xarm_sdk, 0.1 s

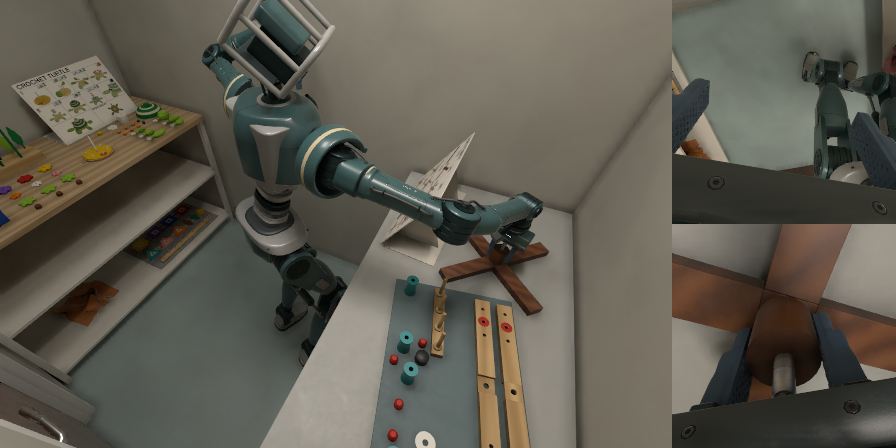R 455 -549 52, 0 2 -100, -16 99 1, 45. L 284 362 351, 1 0 -100, -1 -100 -1, 110. Base. Camera -358 -762 865, 43 56 -71, 79 -61 0
right.set_servo_cartesian([455.1, -548.6, 52.3, 179.1, 0.2, -170.6])
right.set_gripper_position(347)
left.set_servo_cartesian([284.1, 362.3, 350.9, -179.7, -0.4, -0.5])
left.set_gripper_position(850)
base.move(0.0, 0.0, 0.0)

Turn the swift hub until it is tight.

right.set_servo_cartesian([454.5, -547.9, 52.3, 178.8, -0.1, -170.7])
right.set_gripper_position(308)
left.set_servo_cartesian([284.2, 362.3, 350.9, -179.7, -0.4, -0.5])
base.move(0.1, 0.1, 0.0)
